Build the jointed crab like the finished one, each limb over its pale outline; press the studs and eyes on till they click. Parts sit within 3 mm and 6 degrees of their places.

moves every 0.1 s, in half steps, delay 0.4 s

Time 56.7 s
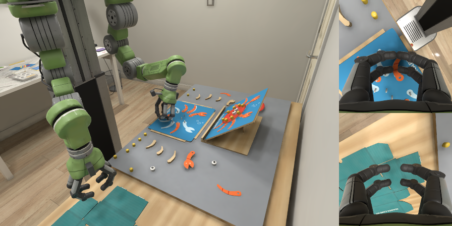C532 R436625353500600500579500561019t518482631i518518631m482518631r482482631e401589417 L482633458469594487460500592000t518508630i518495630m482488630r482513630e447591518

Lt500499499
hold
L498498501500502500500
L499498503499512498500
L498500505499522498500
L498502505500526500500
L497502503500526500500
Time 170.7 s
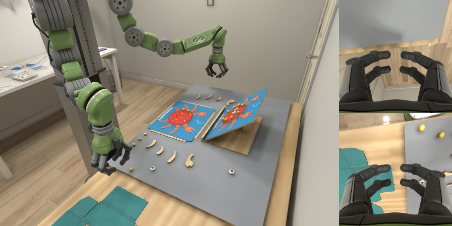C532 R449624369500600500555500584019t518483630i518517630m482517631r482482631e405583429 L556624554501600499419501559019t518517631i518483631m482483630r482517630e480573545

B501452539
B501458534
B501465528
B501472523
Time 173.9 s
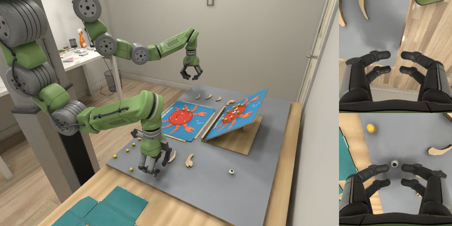C532 R479635382500600500552500586023t518481631i518519630m482519631r482480631e407591403 L525624550501600500407501537019t518517631i518483631m482483630r482517630e454573523

R497516499
R497520499
R499518498
R499512498
R497506499
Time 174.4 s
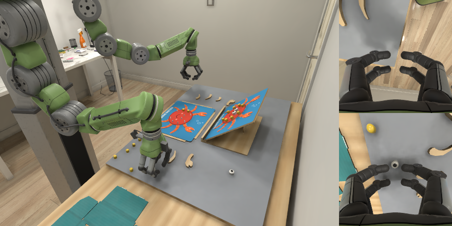C532 R479637382500600500552500586023t518481631i518519630m482519631r482480631e407592403 L525624550501600500407501537019t518517631i518483631m482483630r482517630e454573523

hold
R497500499
hold
hold
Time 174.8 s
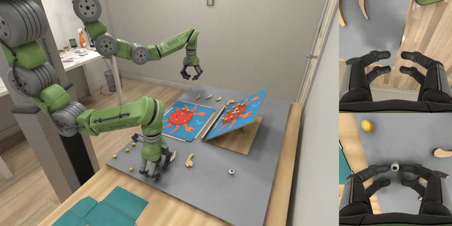C532 R479640382500600500552500586023t518481631i518519630m482519631r482480631e406592403 L526624550501600500407501537019t518517631i518483631m482483630r482517630e454573523

Rt500504500i500497500m500497500r500503500
Rt500506500i500495500m500495500r500505500
Rm500495500r500505500
Rt500504500i500495500m500495500r500505500
Rt500498500i500500499m500495500r500505500
Rm500495500r500505500
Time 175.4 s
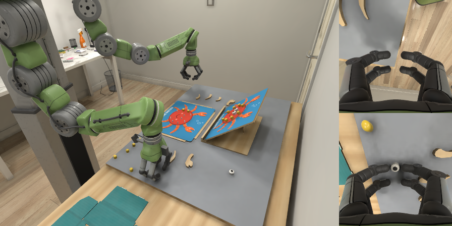C532 R479640382500600500552500586016t518485631i518516631m482516631r482483631e406592403 L525624550501600500407501537019t518517631i518483631m482483630r482517630e454573523

Ri500501500m500495500r500505500
Rm500495500r500505500
Rm500495500r500505500
Rt500501500i500499500m500499500r500501500
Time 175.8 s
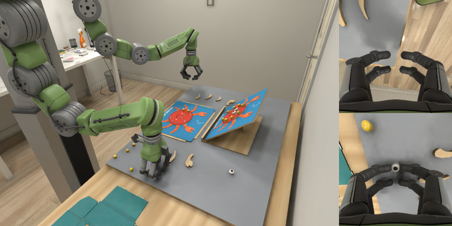C532 R479640382500600500552500586016t518484631i518516630m482512631r482488631e406592403 L525624550501600500407501537019t518517631i518483631m482483630r482517630e454573523

Rt500504499i500495498m500497498r500503498
Rt500503500i500497500m500497500r500503500
Rt500501500i500499500m500499500r500501500
Rt500503499i500497499m500497498r500503498
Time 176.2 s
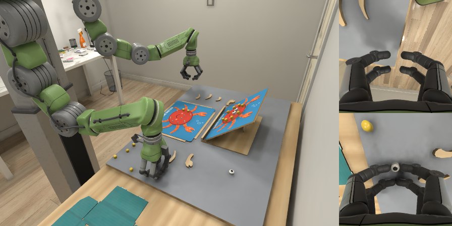C532 R479640382500600500552500586017t518483631i518517631m482507631r482493631e406592403 L525624550501600500407501537019t518517631i518483631m482483630r482517630e454573523

Rt500505497i500493496m500493495r500507495
Rt500506497i500491495m500491494r500509494
R497498499m500492495r500508495
R497492499t500506497i500491496m500492495r500509495
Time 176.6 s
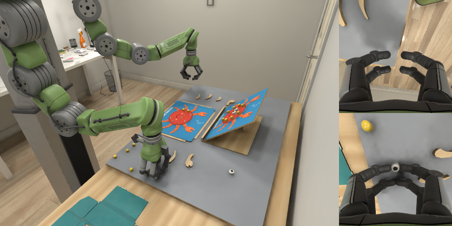C532 R479640382500600500552500586014t518485631i518515631m482507631r482493631e406592403 L525624550501600500407501537019t518517631i518483631m482483630r482517630e454573523

R498484501
R502474510499502498500
R506468521502506499500
R515468541500510500500
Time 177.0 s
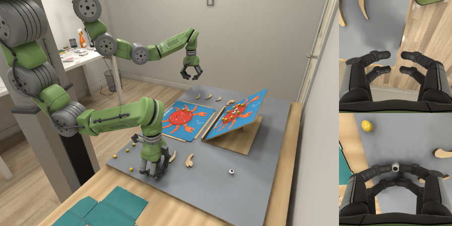C532 R479639382500600500552500586012t518486630i518514630m482506630r482494630e406592403 L525624550501600500407501537019t518517631i518483631m482483630r482517630e454573523

R523476562500514500500
R533486586500518500500
R541494604502522499500
R543498614502526499500
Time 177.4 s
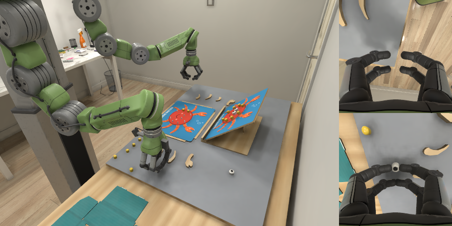C532 R481634387500600500555500583012t518486630i518514630m482506630r482494630e408591403 L525624550501600500407501537019t518517631i518483631m482483630r482517630e454573523

R543500614502526499500
R543498616502526499500
R543498614502526499500
R543498614502526499500
